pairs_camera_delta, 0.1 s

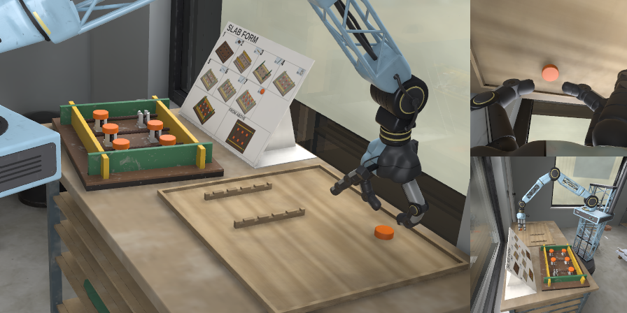R 315 119 1571, 3 87 50, -61 -38 70, 48, tips 0 -37 158, 30 124 157, 0 34 160, -30 124 157. Camera 1556, 6 -92 -39

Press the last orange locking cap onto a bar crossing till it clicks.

position x=-4 y=+16 z=+14 rotation rx=-0.1 ry=+0.1 rz=+0.0 thumb thumb_x=+0 thumb_y=-1 thumb_z=+0 index index_x=+0 index_y=+0 index_z=+0 middle middle_x=+0 middle_y=+0 middle_z=+0 ring ring_x=+0 ring_y=+0 ring_z=+0
